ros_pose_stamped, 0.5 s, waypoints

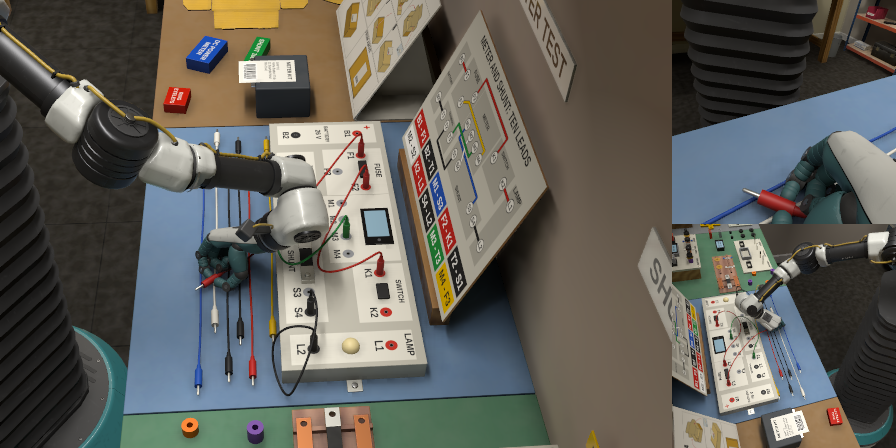R 89 -560 -3, -46 14 -88, 24 97 3, 0, tips 18 35 105, 19 56 108, 7 43 70, -10 40 62, -21 40 56. Base. Camera -711 -1221 1131, 63 34 -69, 50 -87 3
pose: {position: {x: 0.0894, y: -0.5603, z: -0.0033}, orientation: {x: -0.115, y: -0.962, z: -0.043, w: 0.243}}
gripper: {position: 0.0001}
thumb: {thumb_x: 0.0180, thumb_y: 0.0346, thumb_z: 0.1055}
index: {index_x: 0.0186, index_y: 0.0559, index_z: 0.1075}
middle: {middle_x: 0.0066, middle_y: 0.0433, middle_z: 0.0700}
ring: {ring_x: -0.0099, ring_y: 0.0404, ring_z: 0.0622}
little: {little_x: -0.0213, little_y: 0.0397, little_z: 0.0563}
base: {forward: 0.0000, left: 0.0000, turn_left: 0.000}

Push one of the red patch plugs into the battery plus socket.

pose: {position: {x: 0.0896, y: -0.5603, z: 0.0168}, orientation: {x: -0.115, y: -0.962, z: -0.043, w: 0.243}}
gripper: {position: 0.0006}
thumb: {thumb_x: 0.0190, thumb_y: 0.0436, thumb_z: 0.1015}
index: {index_x: 0.0199, index_y: 0.0475, index_z: 0.1034}
middle: {middle_x: 0.0066, middle_y: 0.0434, middle_z: 0.0642}
ring: {ring_x: -0.0098, ring_y: 0.0414, ring_z: 0.0567}
little: {little_x: -0.0210, little_y: 0.0405, little_z: 0.0521}
base: {forward: 0.0000, left: 0.0001, turn_left: 0.000}
